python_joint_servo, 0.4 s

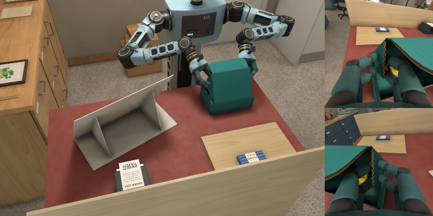R joints 65 48 -60 129 -149 72 -24, 551 -94 123, 85 27 -45, 23 -96 -13, 0, tips 18 -8 130, 19 4 129, -19 5 130, -19 -7 131. L joints 85 52 -79 128 -145 67 -13, 552 95 122, 85 -25 -45, -22 -97 13, 0, tips 18 6 130, 19 -6 129, -19 -7 129, -19 5 131. Torso joints 560. Base. Camera 1436 -525 975, -67 16 -72, 24 97 0
right.servo_j([1.142, 0.839, -1.040, 2.243, -2.594, 1.260, -0.423])
right.gripper.move(0.000)
right.move_thumb(0.018, -0.008, 0.130)
right.move_index(0.019, 0.004, 0.129)
right.move_middle(-0.019, 0.005, 0.130)
right.move_ring(-0.019, -0.007, 0.131)
left.servo_j([1.475, 0.915, -1.384, 2.241, -2.537, 1.163, -0.230])
left.gripper.move(0.000)
left.move_thumb(0.018, 0.006, 0.130)
left.move_index(0.019, -0.006, 0.129)
left.move_middle(-0.019, -0.007, 0.129)
left.move_ring(-0.019, 0.005, 0.131)
torso.move(0.560)
base.move(0.000, 0.000, 0.000)

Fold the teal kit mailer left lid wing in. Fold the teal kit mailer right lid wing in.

right.servo_j([1.071, 0.906, -1.068, 2.307, -2.739, 1.152, -0.422])
right.move_thumb(0.019, 0.020, 0.112)
right.move_index(0.019, -0.031, 0.100)
right.move_middle(-0.019, -0.032, 0.099)
right.move_ring(-0.019, 0.032, 0.098)
left.servo_j([1.413, 0.972, -1.423, 2.305, -2.726, 1.086, -0.217])
left.gripper.move(0.001)
left.move_thumb(0.019, -0.021, 0.112)
left.move_index(0.019, 0.030, 0.100)
left.move_middle(-0.019, 0.029, 0.100)
left.move_ring(-0.019, -0.034, 0.096)
